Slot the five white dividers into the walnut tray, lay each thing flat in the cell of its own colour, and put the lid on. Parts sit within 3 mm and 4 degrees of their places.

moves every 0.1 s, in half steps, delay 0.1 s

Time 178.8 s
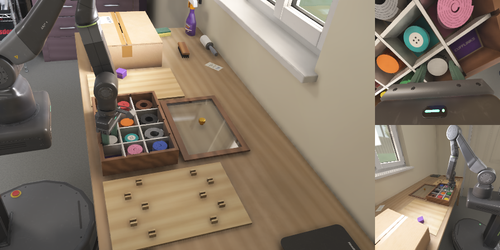C538 R445706479500600500478500402059e435557494

R497500501
R497490501
R498470499
R498448499
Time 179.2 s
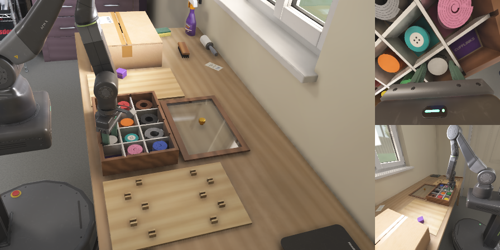C538 R445705479500600500478500402057e434556494

R497428501
R496426524
R491438562
R488460595500502500500
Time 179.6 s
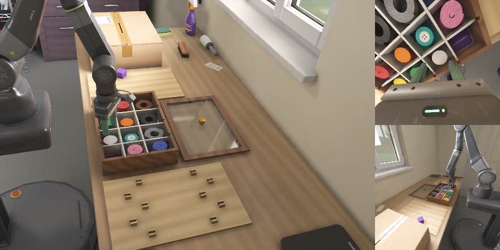C538 R445690482500600500478500402057e420545493

R488484612500504500500
R486498618500504500500
R486504620502504501500
R487504621502506501500
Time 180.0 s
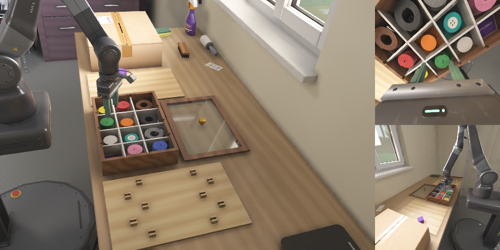C538 R443687506500600499476499403057e410542506

R488504621502506501500
R488504621502506501500
R486504620502506501500
R486502620502506501500
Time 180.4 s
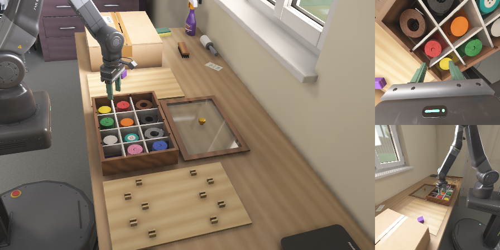C538 R441688532500600499471499404057e405544520

R486502620
R487504621502506501500
R487504621502506501500
R487502621503506499500
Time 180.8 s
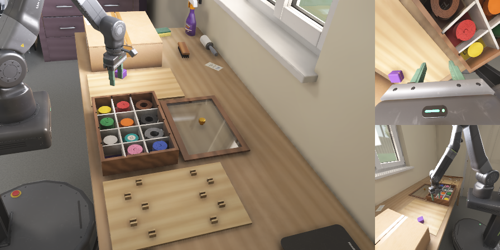C538 R438688559500600499467499406057e401548533

R486502618501506498500
R486504618500504500500
R489502617502502501500
R490500609502502501500
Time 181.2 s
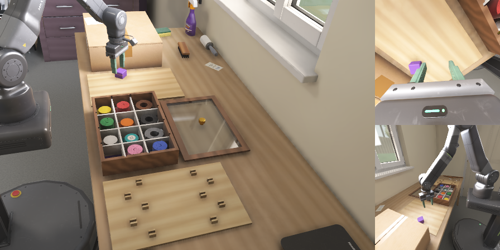C538 R436689585500600499464499407057e397555546

R488500595502502501500
R491500575
R493500550
R497500527
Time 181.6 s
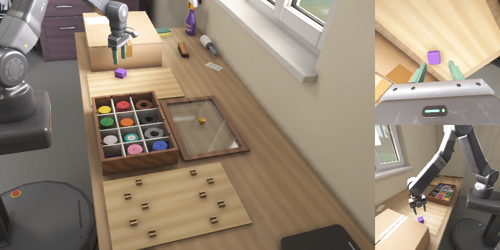C538 R434689604500600499463499407057e395562555

R499498510
hold
R499498497
hold
hold
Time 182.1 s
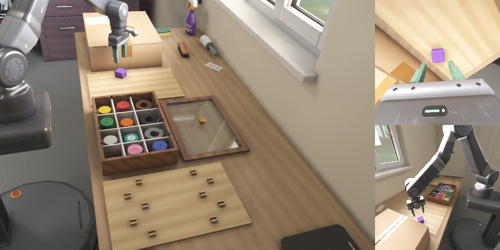C538 R434690607500600500463500407057e394563557

hold
R499498496
hold
R499496496
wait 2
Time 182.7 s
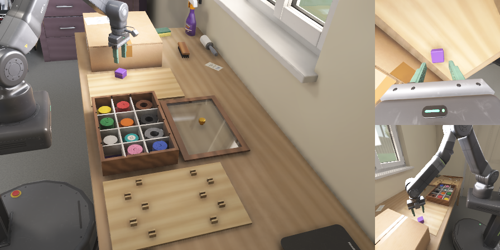C538 R434689607500600500463500407057e394563557

R499522497500500500505
R499548497
R499566497
R499568497
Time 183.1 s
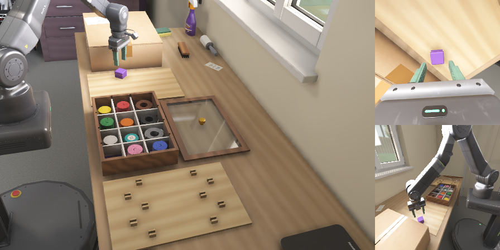C538 R434695606500600500463500407062e395566559

R499556497
R498538499
R499516497
R499502497
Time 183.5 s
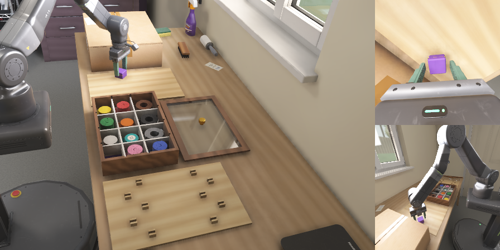C538 R434707606500600500463500407062e398574565

R499498497
hold
R498498499500500500477
hold
hold
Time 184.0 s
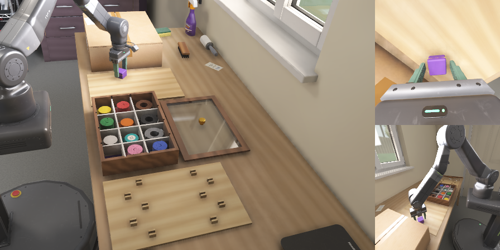C538 R434708606500600500463500407062e398574565

hold
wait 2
R501498498501500498495
hold
R499494497
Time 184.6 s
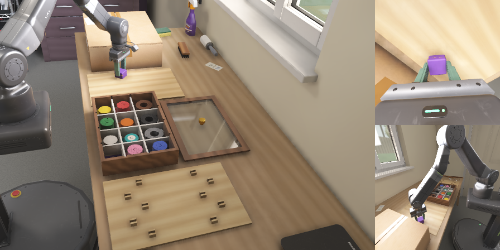C538 R434707606500600500463500407043e398574565

R499476497
R499450496
R500418489
R502400475500498500500
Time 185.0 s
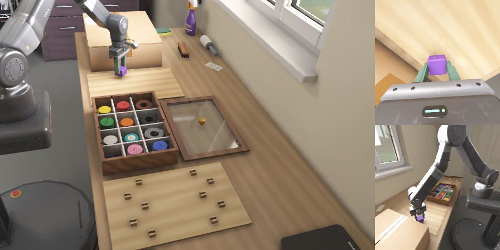C538 R434702606501600500463500407043e397570563

R508414441500496500500
R511442407499494502500
R515470384499490502500
R516490376500486500500
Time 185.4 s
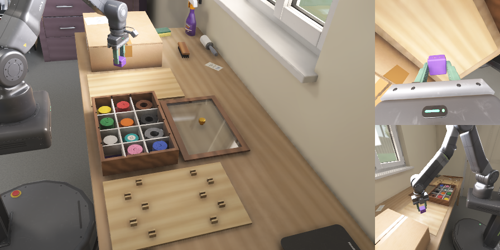C538 R435685595500600500466500406043e395556549

R516500374498482499500
R516500374498480499500
R516498374500478500500
R516498374500478500500
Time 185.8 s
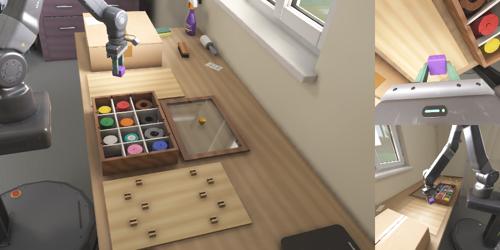C538 R439684568500600500478500402043e398549536

R516498374498480499500
R516498374498480499500
R514498374498478499500
R516498374500478500500
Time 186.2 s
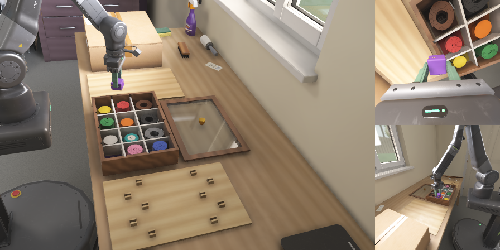C538 R442684541500600500494500400043e402544524

R516498376500478500500
R516500374498478499500
R518500375499478497500
R518498375498480499500
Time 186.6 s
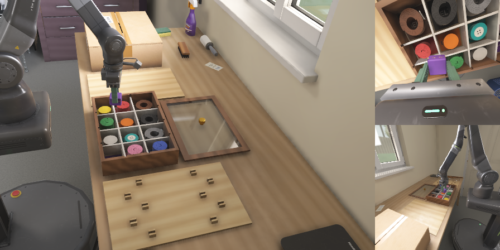C538 R445684514500600501511501401043e407541510

R518498375498482499500
R518500375498482499500
R518500375498486499500
R518500377498490499500
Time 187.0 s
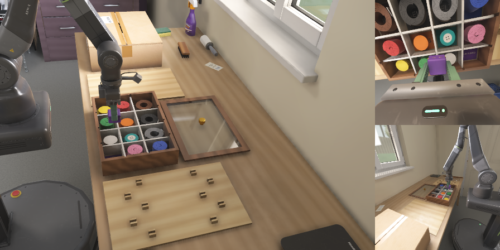C538 R448684487500600501525501403043e412541495

R516504389498494499500
R513510407
R509516438
R506520464
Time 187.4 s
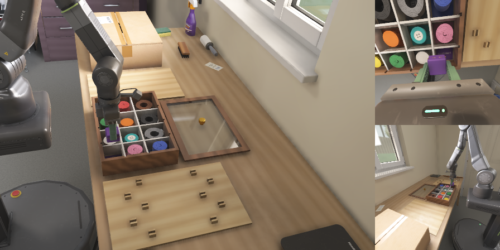C538 R451685463500600501530501405043e416542481

R503514486
hold
hold
hold
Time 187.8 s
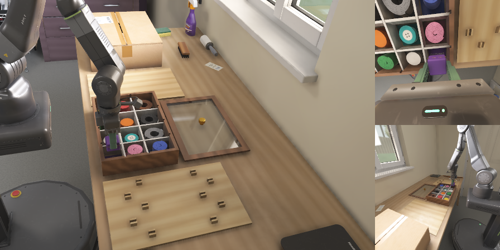C538 R452688458500600500530500405043e420545478

hold
hold
hold
R499498504
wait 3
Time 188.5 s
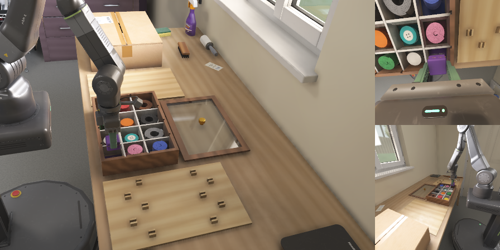C538 R452688459500600500530500404043e420545478

R498510499
R496522499
R497534501
R497540501
R497544501
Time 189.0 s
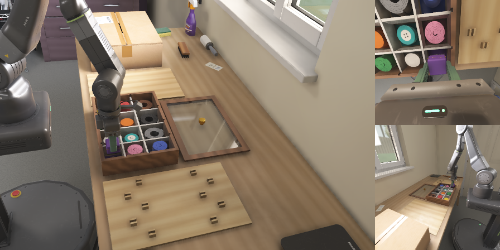C538 R451693459500600500530500404043e424548478

R498544499
R500538500
R499532502
R497522501
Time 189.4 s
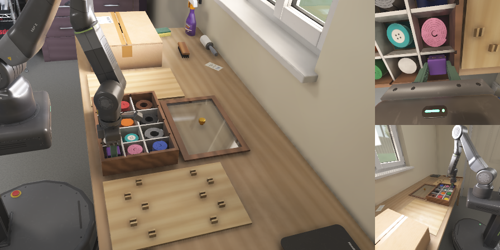C538 R452702459500600500530500404043e433555477

R497514501
R498506499
hold
hold
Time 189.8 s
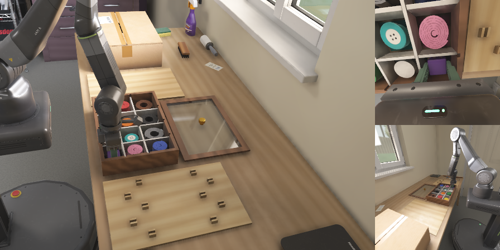C538 R451706459500600500530500404043e436558477

hold
R497500501500500500510
R497500501500500500503
R497488501
R497470501
R500442500
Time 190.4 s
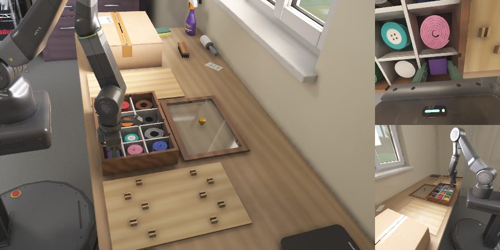C538 R451705459500600500530500405051e436557477

R499416502
R515414518
R547426542
R575450564
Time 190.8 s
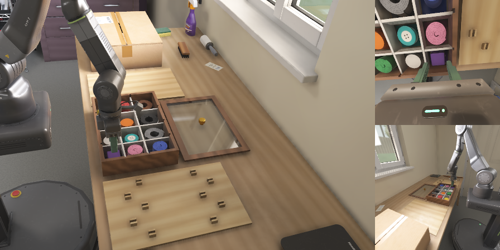C538 R453690460500600500530500404046e422546479

R589478578
R594496582
R596500582
R596500582
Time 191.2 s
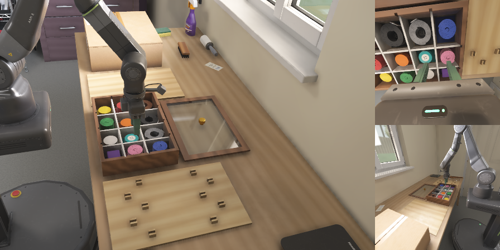C538 R471684475500600500530500404046e423547488

R594498582
R594498582
R594498582
R594500582
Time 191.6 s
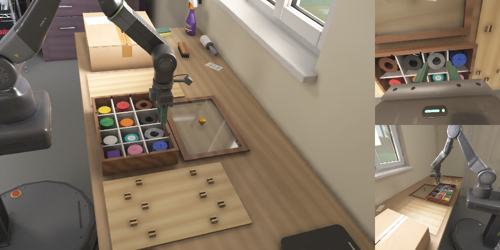C538 R493684493499600500530500404046e433555498

R594500582
R589498578
R579498570
R562498553
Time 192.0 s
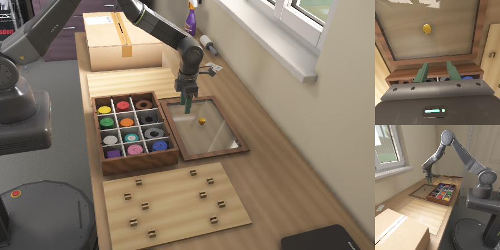C538 R514684510499600500530500404046e442567507

R542498538
R522498521
R508498507
hold
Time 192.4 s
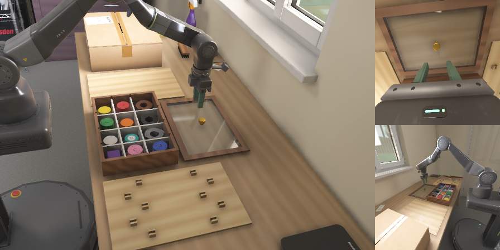C538 R524684519500600500530500404046e447574511

hold
hold
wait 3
R508518501500500500504
R518540504
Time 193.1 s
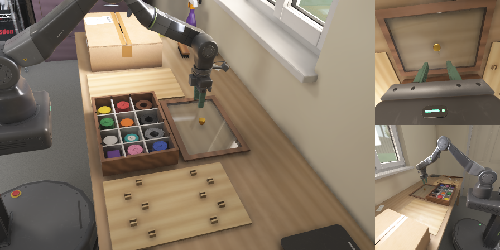C538 R525684519500600500530500404046e447575511

R525566509
R524580510
R517582506
R508570503
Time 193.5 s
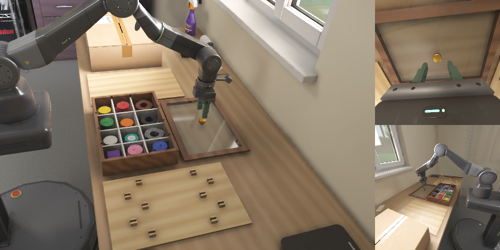C538 R530699521499600500530500404050e453586513

R500550500
R498532499
R498514499
hold
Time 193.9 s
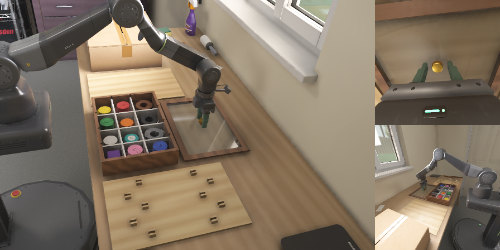C538 R530710521500600500530500404050e457594514

R498498499
hold
R498498499500500500460
R498498499500500500460
R498498499500500500460
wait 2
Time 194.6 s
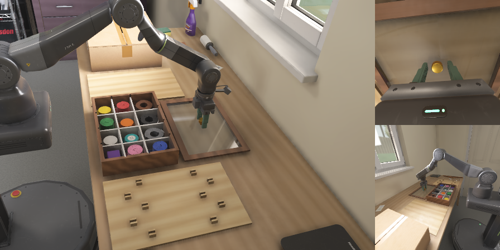C538 R530710521500600500530500404040e457594514

R500498500500500500471
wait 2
R498496499
R498484499
R498466499
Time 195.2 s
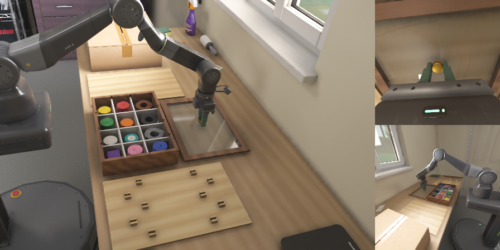C538 R530710521499600500530500404027e457594514

R500442500
R497426501
R496416501
R491414497
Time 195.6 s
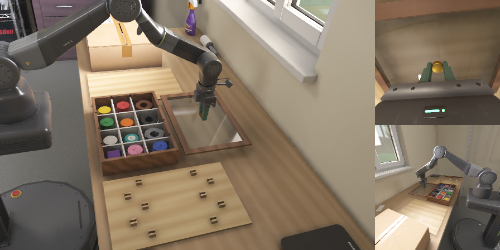C538 R531700521500600500530500404027e454588513

R470426489
R445444481
R426468476
R416486473
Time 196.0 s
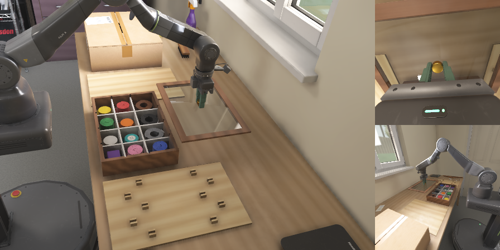C538 R524685519500600500530500404027e447575511

R414496472
R414496472500500500500
R414496472
R414496472
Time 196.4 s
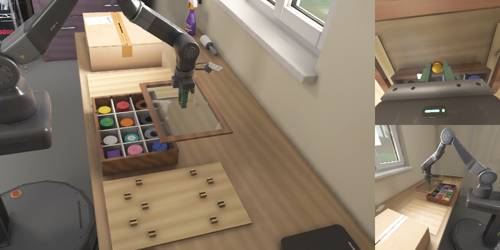C538 R506684513500600500530500404027e438562508

R414496472
R414496472
R415496470
R415496470
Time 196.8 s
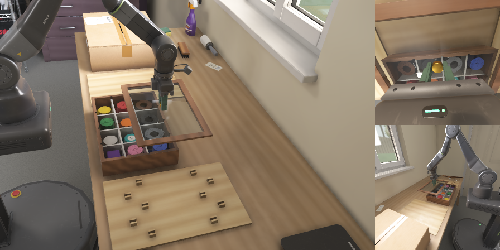C538 R488684507501600500530500404027e429553505

R414498472
R418500474
R429508477
R445516481
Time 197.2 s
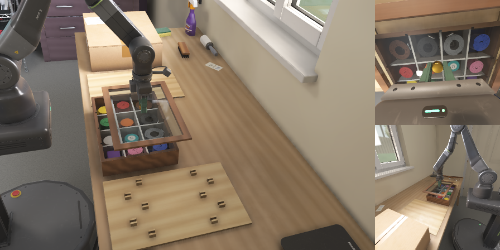C538 R470684502500600500530500404027e420547503

R464520487
R481518493
R492508497
hold
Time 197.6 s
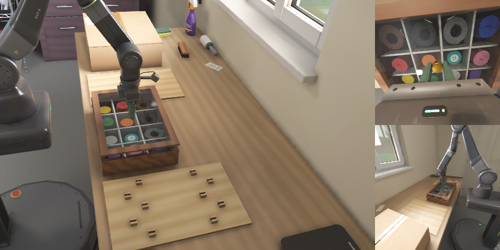C538 R462689499500600500530500404027e421547503

hold
R498502499
R499510497
R499512497
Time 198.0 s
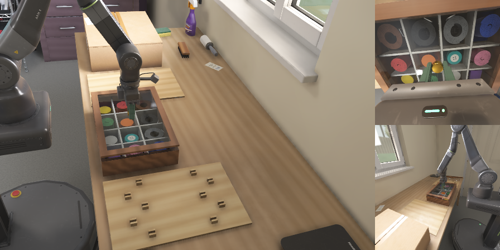C538 R462690499500600500530500404027e421548503

R498510499
R496508501
R498508499
R498506499
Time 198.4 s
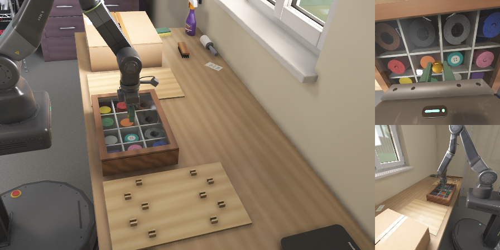C538 R461693499500600500530500404027e424550504

hold
hold
R498496499
hold
hold
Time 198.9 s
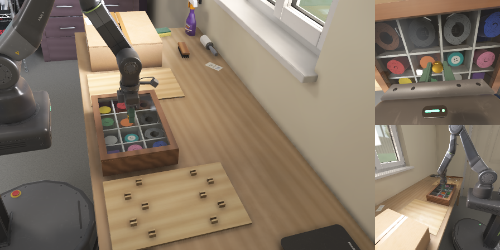C538 R461693499500600500530500404027e424550504

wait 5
R498498499500500500533
hold
hold
hold
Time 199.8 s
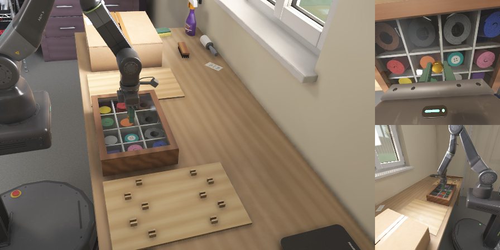C538 R461693499500600500530500404040e424550504

hold
hold
R498496499
R498484499
R498466499
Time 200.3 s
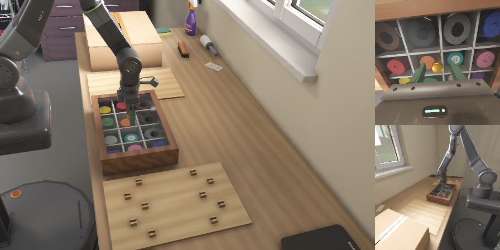C538 R461693498500600500530500404060e424550504

R494440498
R488418498
R475404493500498500500
R466402488
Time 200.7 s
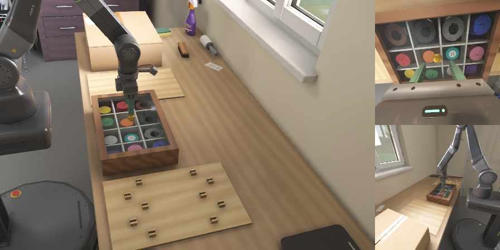C538 R460678498500600500530500405060e414542500

R458414485
R458432485
R465454490
R479472493
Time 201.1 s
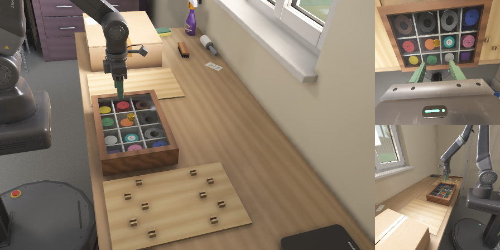C538 R451661495500600500530500405060e393533494

R491488497
hold
hold
hold
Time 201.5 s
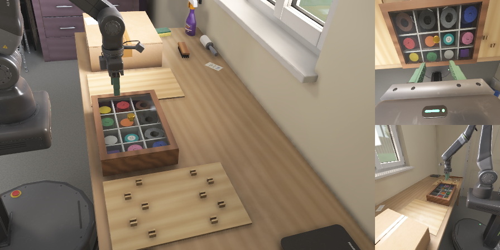C538 R449659495500600500530500405060e388531492

hold
hold
hold
hold
